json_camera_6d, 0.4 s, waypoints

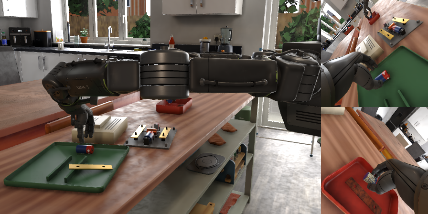R 47 -38 1413, -1 97 23, -98 -6 19, 18, tips 13 25 104, 20 55 105, 5 56 105, -9 36 47, -18 35 43. L -213 84 880, -1 97 24, -13 23 -96, 36, tips 12 -15 104, 20 -63 105, 5 -64 105, -9 -34 56, -18 -33 50. Camera 346, 1 -97 -23
{"right": {"position": [0.047, -0.038, 1.413], "rotation": [-0.195, 0.225, -0.955, -0.981, -0.055, 0.187], "gripper": 0.018, "thumb": [0.013, 0.025, 0.104], "index": [0.020, 0.055, 0.105], "middle": [0.005, 0.056, 0.105], "ring": [-0.009, 0.036, 0.047], "little": [-0.018, 0.035, 0.043]}, "left": {"position": [-0.213, 0.084, 0.880], "rotation": [0.991, 0.037, -0.128, -0.133, 0.234, -0.963], "gripper": 0.036, "thumb": [0.012, -0.015, 0.104], "index": [0.020, -0.063, 0.105], "middle": [0.005, -0.064, 0.105], "ring": [-0.009, -0.034, 0.056], "little": [-0.018, -0.033, 0.050]}}

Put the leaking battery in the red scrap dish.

{"right": {"position": [0.046, -0.010, 1.420], "rotation": [-0.195, 0.228, -0.954, -0.981, -0.062, 0.186], "gripper": 0.003, "thumb": [0.015, 0.047, 0.095], "index": [0.018, 0.044, 0.101], "middle": [0.004, 0.044, 0.101], "ring": [-0.009, 0.035, 0.047], "little": [-0.018, 0.035, 0.043]}, "left": {"position": [-0.213, 0.084, 0.880], "rotation": [0.991, 0.036, -0.126, -0.131, 0.235, -0.963], "gripper": 0.036, "thumb": [0.013, -0.015, 0.104], "index": [0.020, -0.064, 0.106], "middle": [0.005, -0.064, 0.105], "ring": [-0.009, -0.034, 0.055], "little": [-0.018, -0.033, 0.050]}}
